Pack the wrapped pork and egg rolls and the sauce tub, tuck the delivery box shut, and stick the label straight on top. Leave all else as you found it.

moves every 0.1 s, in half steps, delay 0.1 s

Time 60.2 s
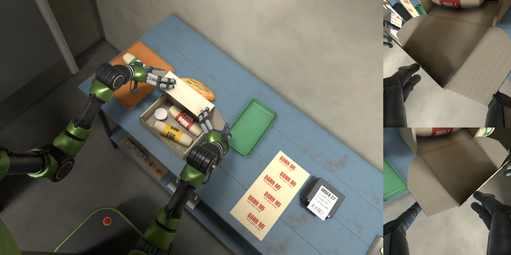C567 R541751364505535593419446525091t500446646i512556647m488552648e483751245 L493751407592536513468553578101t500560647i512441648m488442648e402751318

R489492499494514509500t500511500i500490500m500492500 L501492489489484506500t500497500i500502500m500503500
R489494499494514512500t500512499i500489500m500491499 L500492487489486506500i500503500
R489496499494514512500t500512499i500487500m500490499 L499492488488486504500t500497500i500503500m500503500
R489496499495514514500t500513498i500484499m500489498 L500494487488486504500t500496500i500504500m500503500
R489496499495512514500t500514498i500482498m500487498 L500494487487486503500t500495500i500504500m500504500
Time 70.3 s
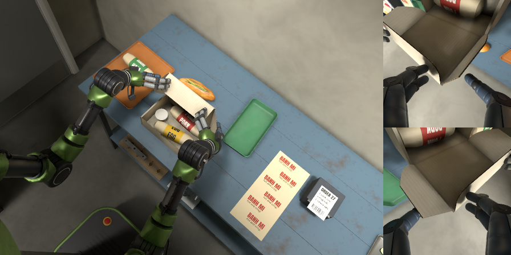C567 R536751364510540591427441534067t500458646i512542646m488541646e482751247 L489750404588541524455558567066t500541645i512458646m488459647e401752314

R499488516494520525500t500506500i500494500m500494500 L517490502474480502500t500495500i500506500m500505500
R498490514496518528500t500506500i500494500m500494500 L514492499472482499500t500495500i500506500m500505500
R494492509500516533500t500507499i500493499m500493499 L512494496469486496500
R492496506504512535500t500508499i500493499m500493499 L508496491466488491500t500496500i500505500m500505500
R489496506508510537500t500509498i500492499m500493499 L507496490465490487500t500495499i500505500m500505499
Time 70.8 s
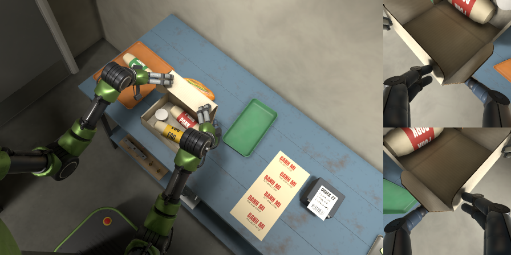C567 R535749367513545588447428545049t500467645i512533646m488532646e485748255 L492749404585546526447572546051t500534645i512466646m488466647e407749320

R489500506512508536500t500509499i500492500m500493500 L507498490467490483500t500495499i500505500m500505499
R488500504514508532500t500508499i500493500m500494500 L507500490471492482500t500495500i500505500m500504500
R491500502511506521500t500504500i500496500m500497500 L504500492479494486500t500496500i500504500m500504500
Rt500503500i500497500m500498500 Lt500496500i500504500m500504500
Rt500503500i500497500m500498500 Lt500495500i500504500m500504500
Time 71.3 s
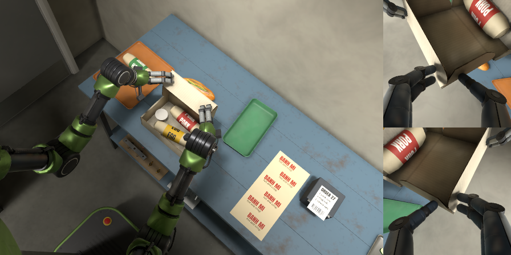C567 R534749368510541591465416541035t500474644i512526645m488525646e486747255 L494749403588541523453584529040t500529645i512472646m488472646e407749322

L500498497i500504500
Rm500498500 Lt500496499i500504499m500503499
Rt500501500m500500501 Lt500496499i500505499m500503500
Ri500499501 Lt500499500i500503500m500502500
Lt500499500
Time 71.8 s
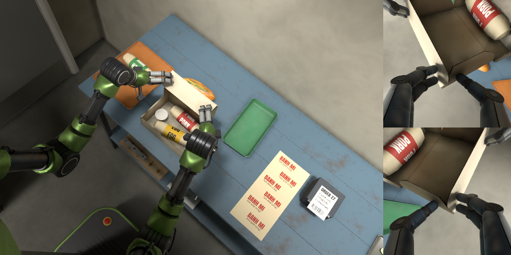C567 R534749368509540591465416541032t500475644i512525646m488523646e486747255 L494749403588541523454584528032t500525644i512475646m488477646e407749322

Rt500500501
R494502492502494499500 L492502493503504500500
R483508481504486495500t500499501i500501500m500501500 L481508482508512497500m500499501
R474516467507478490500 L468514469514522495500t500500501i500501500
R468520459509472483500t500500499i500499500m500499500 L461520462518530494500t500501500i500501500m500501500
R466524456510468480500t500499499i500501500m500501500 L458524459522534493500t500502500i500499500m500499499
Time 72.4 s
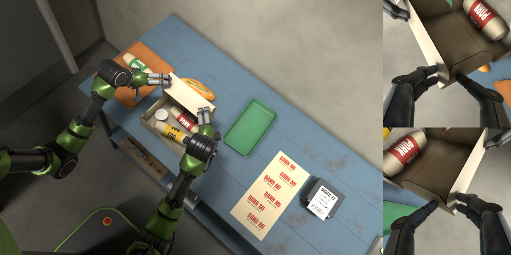C567 R531751365503538592459416536034t500474645i512525646m488524647e484750249 L491751399591539517458583535032t500524645i512474647m488476647e402751318

R466528456510464477500t500498499i500502500m500502500 L460530460525536493500t500503500i500498500
R467534457511464474500t500499500i500501500m500502500 L461534462525536493500t500501500i500500499m500499500
R468538459509464473500t500498500i500501500m500502500 L464536462526536495500t500501500i500499500m500499500
R472540461508464471500i500501500m500502500 L466538466528534497500t500502500i500499500m500498500
R475540464505466471500 L470540468530534500500
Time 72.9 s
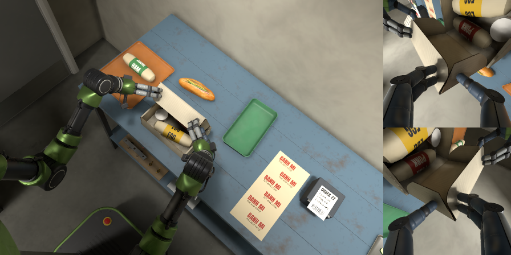C567 R524756357487533594440422519037t500472644i512527647m488526647e479753238 L483756392594533501472578556036t500527645i512473647m488475646e396753311

R476542468501468469500t500499500 L472542471532532503500t500502500
R477544470497470467500 L475544474533530507500
R479546473495472464500 L477546477534528509500
R480548477494474462500 L480548477535526513500
R483550481494476462500 L483550481537524515500
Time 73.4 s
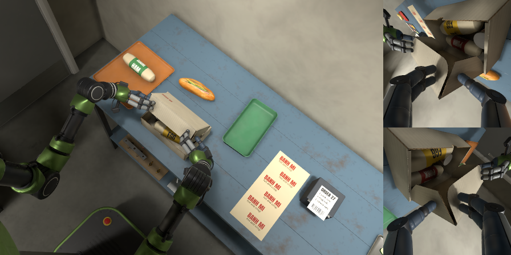C567 R519765350473537589421438502040t500471644i512528647m488529647e475755230 L478765386592537488486561578040t500529645i512472647m488472646e391755304

R484552482491478462500t500500501m500498500 L485552481537522515500m500502500
R486552485491478462500i500501500 L488552484537522515500i500499500
R487550487491480462500 L489550486537520515500
R490542490491486469500 L491542489530514512500m500503500
R495526494495492481500 L495526494519508508500
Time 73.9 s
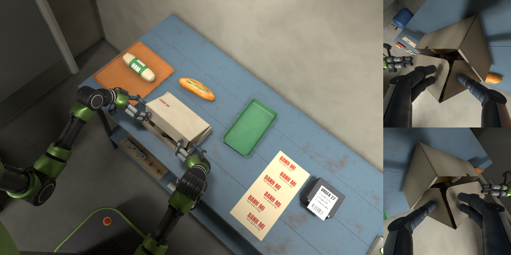C567 R516776346471549582408462490041t500470645i512528647m488529647e472755226 L474776382585550484495538592041t500529645i512471647m488472646e389755299

hold
Rt500501499 Lm500503500
hold
Lt500499500
Rm500498500 L499496498t500501500i500501499m500501500
L489486499502500499500t500497500i500503499m500503500
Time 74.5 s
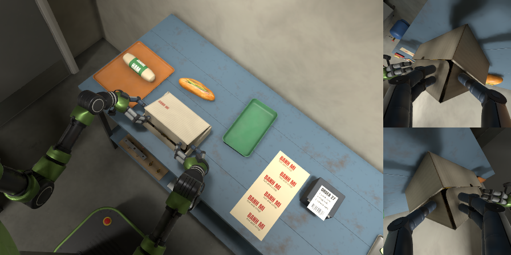C567 R515780346472553580406470487040t500471645i512528647m488528647e471755225 L474779381582555485497530595041t500529645i512471647m488472646e388755297

L480472500503500500500t500495499i500505499
L486448501507500502500
Rt500501500m500497499 L501430502509500506500t500502501i500498501m500498501
L521424494510502507500i500497501m500497500
L526436491509502506500
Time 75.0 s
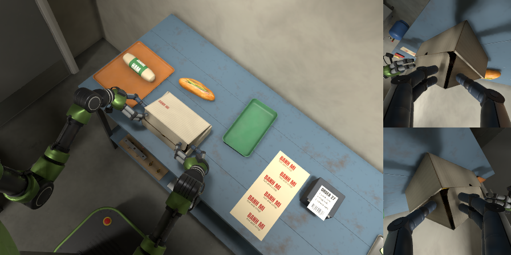C567 R515779346472553580406470487040t500471645i512528647m488528647e471755225 L472772382582556487497527596034t500526644i512475646m488474646e388755297

L518462491m500499500
L509482496
hold
hold
hold
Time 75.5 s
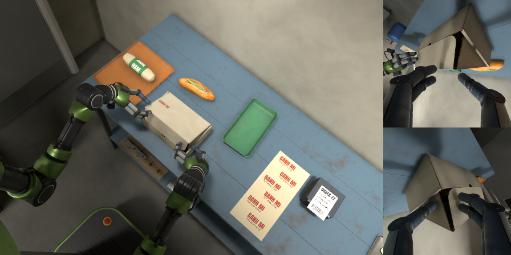C567 R515779346472553580406470487040t500472645i512528647m488528646e471755225 L475765381580558489497523597040t500529646i512472647m488472647e390755299

Rm500497500 L521496479
L542496460503500500500
R498500501 L543504452
R500500500t500498500i500502500m500499500 L531516458
R499502496 L511526469
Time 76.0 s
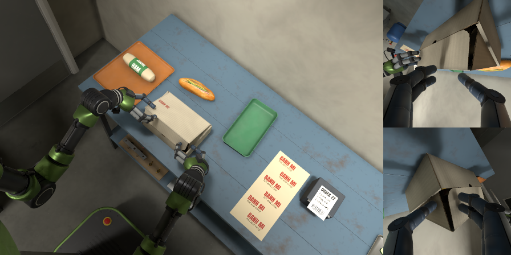C567 R515779346472553580406470487040t500472645i512528647m488528646e471755225 L481765375580559489497522598040t500529646i512472647m488472647e389755298

R497502490 L499532478
R498494481m500499500 L492534483
R502484476m500499500 L491542484
R506470475m500502500 L489554483t500499500
R509458478t500499501m500503500 L488566481
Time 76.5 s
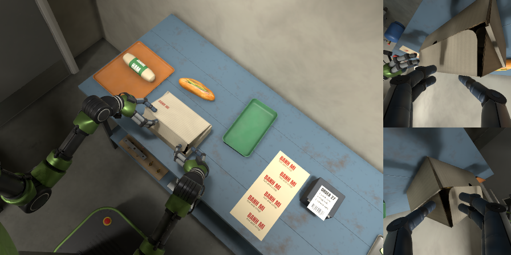C567 R516777342472553580405470488042t500470645i512530647m488528647e470755223 L482767373582556492497518598041t500530645i512472647m488472647e386755294

R516448485i500501500 L485578481t500498500
R527442492499500498500t500499501 L484588479
R500502503500500500500t500499500 L501502504500500500500t500498501
L501502504
L502502506494500502500t500497502
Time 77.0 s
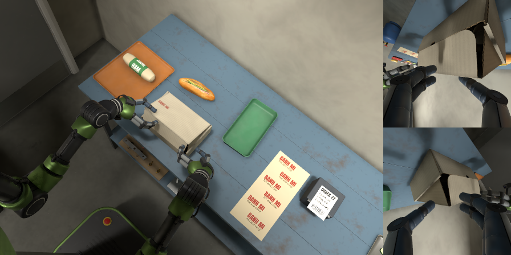C567 R517773340472553580406470488046t500468645i512531647m488531647e470755223 L482768373584554495498511599040t500529645i512472647m488472647e384755291

hold
hold
L499500496t500501501
Rt500497500i500503500m500503500 Lt500500501i500501500m500502500
R500502503510498493500t500495500i500505500m500505500 Lt500499500
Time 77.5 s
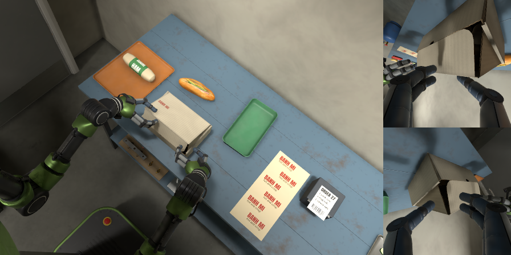C567 R517774341472553580406470488046t500468645i512531647m488531647e470755222 L482767373584554494498513599039t500528646i512472647m488472647e385755292

R500506507522494486500m500505500
R499510508531492478500 Lt500499499i500501500
R499510508537492476500
R497512510539492475500
R497512510539492475500
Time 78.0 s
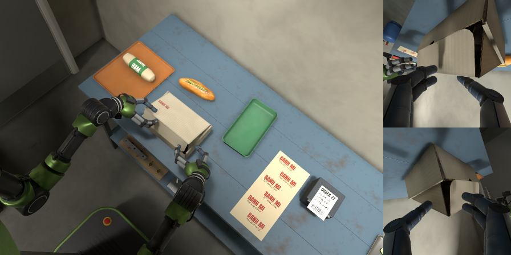C567 R517775343474540588404486478055t500463645i512535647m488536647e467755218 L482767373584555494498514599037t500528646i512474647m488474647e385755292

R501510512533494480500
R507508512523496485500
R509508516
R512506519506500495500 L499500498
R511506517 Lt500499499
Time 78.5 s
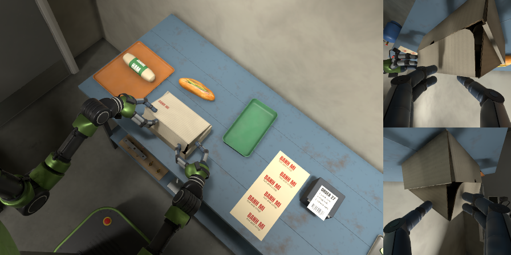C567 R518777346474528592404499473055t500463645i512536647m488536647e467755217 L482767373584555494498514599037t500527646i512474647m488474647e385755292

R510506513
R505510506 L498506497
R502512503 L496510495
Rm500499500 L494512495t500498500
Ri500497500
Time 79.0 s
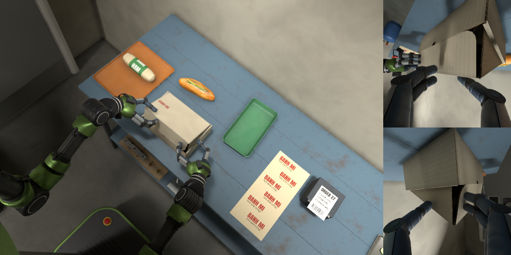C567 R519778348474527593404500473058t500463645i512539646m488537647e469755220 L482767373584554494498513599038t500528645i512474647m488474647e385755292

R500506500i500496500m500498500 Lt500497500
Ri500495500m500497500
hold
Ri500494500 Lt500496500
Ri500493500m500496500
R500502503 L496510498
R501500504i500493500m500496500 L499506498
R504496505i500492500m500496500 L500502500t500496499
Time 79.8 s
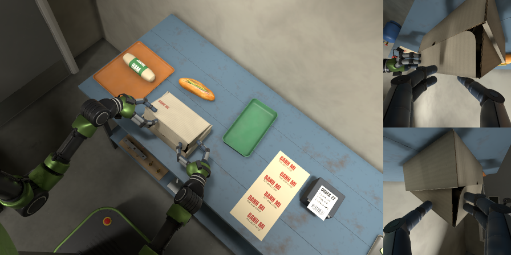C567 R519779348474528593404500473057t500463645i512538646m488537647e469755220 L482767373584554495498513599037t500528646i512474647m488474647e385755292

R505492506m500496500 L501498502
R504492505m500499500 L502494503
R501492502m500501500
Ri500498500m500502500
Ri500499500 Lt500501500
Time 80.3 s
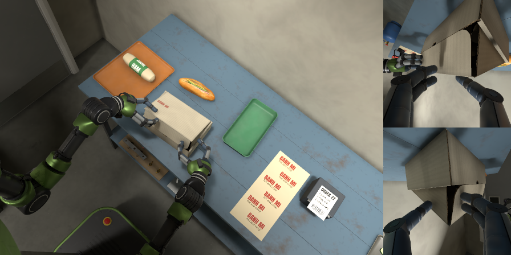C567 R520778349475528593404500474053t500463645i512533647m488534647e469755221 L482767374583555494498514599034t500525645i512474647m488474647e386755293

Ri500500501
Ri500501500
Lt500501501
Ri500501500
R498500501i500501500 Lt500502501
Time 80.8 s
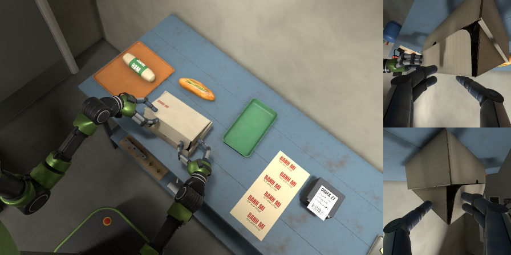C567 R520777349475528593404500474054t500463645i512534647m488535647e469755220 L482767374583555494498514599035t500526645i512474647m488474647e386755293

Ri500501500 L497500500
Ri500502500
Lt500501500
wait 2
R500496503502500493500 Lt500501499
R501494504502502486500 L500498500
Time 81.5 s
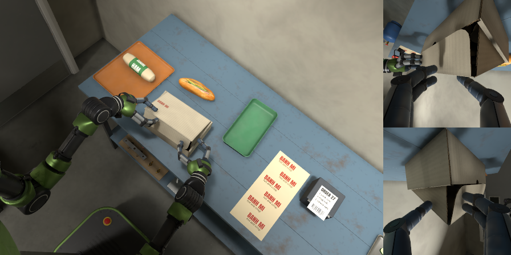C567 R520778349475528593404500474055t500463645i512536647m488535647e469755221 L482767374583555494498514599037t500527646i512474647m488474647e386755293

R500492507503502480500 L500496500
R500490507503504478500
R502490509505504476500 L500496500
R500490507503502478500 L500496500
R501492504503502485500 Lt500499501
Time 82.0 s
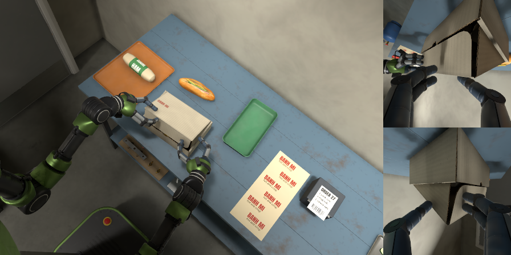C567 R520776350480529593404513475056t500463645i512537647m488535647e469755220 L482766374583555494498514599037t500528645i512474647m488474647e386755293

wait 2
Lt500499500
Ri500498500
hold
R500502500 L498502497
R500506500 L496506495
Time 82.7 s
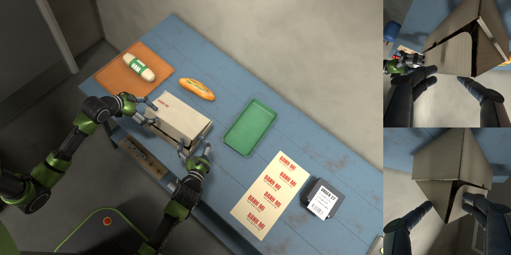C567 R520775351482529594405520476056t500463645i512537647m488535647e469755220 L482766374583555494498514599037t500528646i512474647m488474647e386755294

R500510500 L495510494
R500512500i500498500 L494510492t500499499
R499514498 L494512492
Ri500497499
L496506495
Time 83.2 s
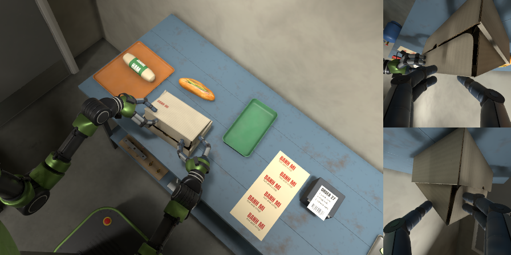C567 R520777351482529594405520476056t500463645i512537647m488536647e469755221 L482768373584555494498514599037t500528645i512474647m488474647e385755292

hold
Ri500498500
hold
hold
R498496491 L496506495t500498500
R495494484t500503500i500499500 L495512494
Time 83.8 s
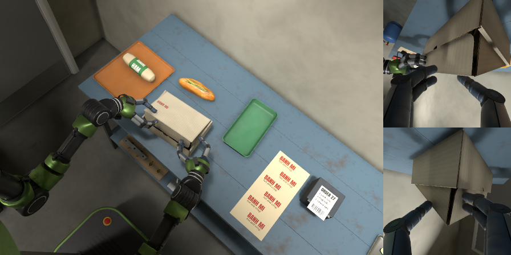C567 R520778351482529594405520476056t500463645i512536646m488536647e469755221 L482769373584555494498514599037t500528645i512474647m488474647e385755292

R493486478495500504500t500504500i500496500m500496500 L494518492
R497480477490504510500t500506500 L493522490
R503472475485510517500t500506499i500495500m500494499 L493526488
R509466476481514522500t500499500i500500501m500499500 L493530488
R517458479478516524500i500501500 L494532489
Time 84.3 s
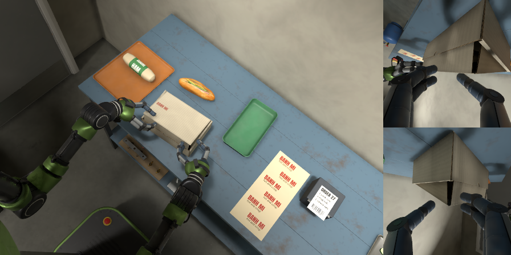C567 R520774346483535592403511479045t500469645i512532646m488531646e467755217 L480774371583555494498514599036t500527645i512474647m488474647e383755289

R522456486479516526500 L494532492
R528454494479518526500m500501500 L494532492
R533454500481518527500 L495532494
R542456506482520529500 L495528494t500500501
R553462510485520529500 L496524495
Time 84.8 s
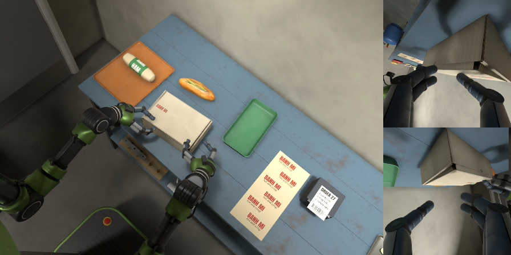C567 R525766345487544589401491490050t500466645i512533646m488533647e469755221 L480780370584555494498514599036t500526645i512474647m488474647e382755288

R562468515485522529500 L496520495
R571476511488524530500t500504500i500496500m500496500
R580488486494526532500t500510500i500490500m500495500 L499484498t500500499
R587502459503530533500t500505500m500495500 L501454502497498502500t500494499i500504500m500504500
R590510436507532532500t500505500i500495500m500495500 L507440522489498509500i500505500m500505500
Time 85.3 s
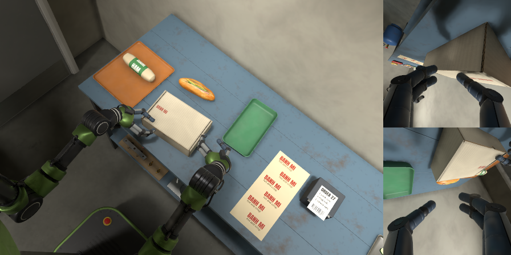C567 R542762345492548587406467510037t500473645i512526646m488529647e479754233 L479781370583555494498515599034t500525646i512474647m488475647e381755287

R590514426510534533500t500503500i500497500m500495500 L511442544478496517500i500505500m500505500
R587514423511534534500t500501500i500500501m500499500 L511454560470494523500t500497500i500505500m500505500
R586516424513534533500t500505499i500496499m500497499 L508462567467490526500t500497499i500502499m500502499
R583514424513534533500t500501500i500499500m500498500 L504466565468488527500t500491497i500506498m500506498
R580512421514534532500t500504499i500497499m500497499 L500470563468486527500t500498500i500502500m500502500
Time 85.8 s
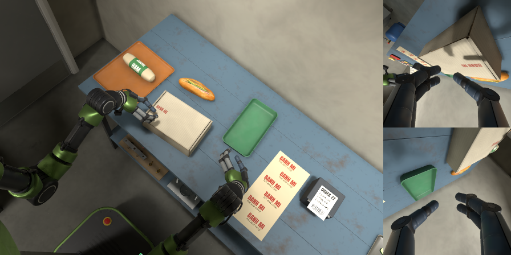C567 R559764331502541591420446526030t500476645i512523646m488525646e480754231 L481772380576563487491531595022t500519645i512480646m488481646e391755300

R581510418516536531500t500499501i500501501m500499501 L496472561468486527500t500495498i500505499m500505499
R580512416516536531500 L495474559468484527500t500504502i500499501m500499501
R578512418516536531500 L495478559469482526500
R578510418518534529500 L495482559469482526500
R576512414518534529500 L494486558469480526500
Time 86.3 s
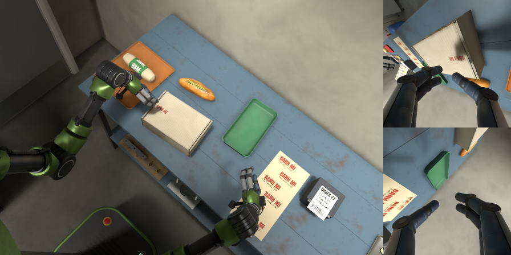C567 R578767313518532593445425536030t500476646i512523647m488523647e483754228 L480767394565573478471550582019t500519645i512482646m488482646e406748324

R574510413519536528500 L493490556469480526500
R573510411519536528500 L493494553469480526500
R572510410519536528500 L492496549473480523500
R571510408521536527500 L494496535481486517500
R568510405521536527500
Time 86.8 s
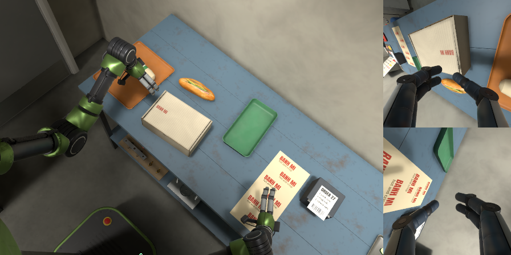C567 R595769295536524590472411535031t500476646i512523647m488523647e488753226 L479766404555578471452559565020t500519646i512482646m488482646e414739339

R567512403522536526500
R566510402522536526500
R565510400522536526500
R562512397522536526500
R561512395521536524500
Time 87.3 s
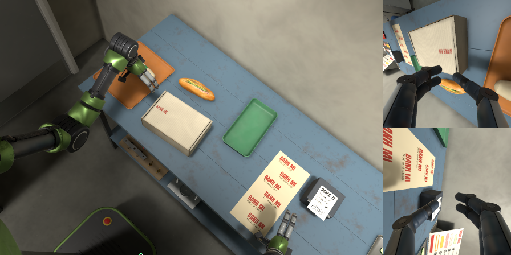C567 R608772276552519583495403525031t500476646i512523647m488523647e492752224 L479766405554578470450559564020t500519646i512482646m488482646e414738340

R559512402521534521500
R553516444515524516500
R548520494509514508500
R543526530
R540526542
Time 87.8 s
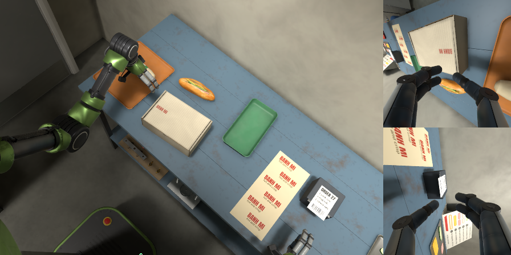C567 R620775264565517574511401513031t500476646i512523647m488523647e499750222 L479766405554578470450559564020t500519646i512482646m488482646e414738340

R528518534
hold
hold
hold
hold
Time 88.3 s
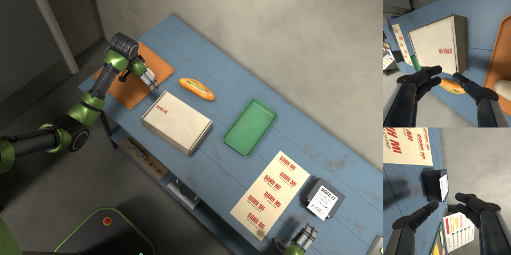C567 R625779269565517574511402513031t500476646i512523647m488523647e504748224 L479766405554578470450559564020t500519646i512482646m488482646e414738340

hold
hold
R517512519500498500500t500502499i500498499m500499499
R536526538t500505499i500496499m500496499
R550536552500496500500t500501500i500499500m500499500
R553538555t500503499i500497499m500497499
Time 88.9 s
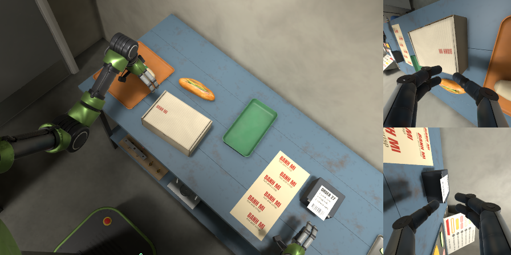C567 R629781273564517575511401513026t500479645i512521646m488521646e511746225 L479766405554578470450559564020t500519646i512482646m488482646e414738340

R547532552t500502500i500497500m500498500
R541522547500498500500i500498500
R533512540t500504499i500497499m500497499
R528504534t500500501i500499500m500500501
R518500524t500503499i500497499m500498499
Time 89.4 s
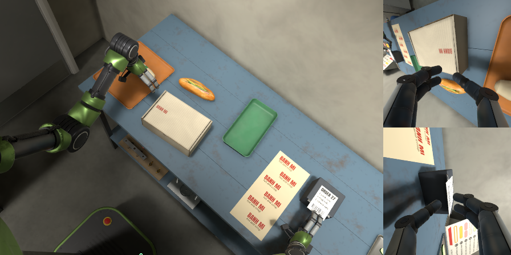C567 R638787282563517576511401513021t500481645i512519646m488519646e521739229 L479766405554578470450559564020t500519646i512482646m488482646e414738340

Rt500499500i500501500m500501500
Rt500499500i500500501m500499500
Rt500502501i500498501m500498501
R497496500i500497501m500497501
Rt500504500i500495500m500496500
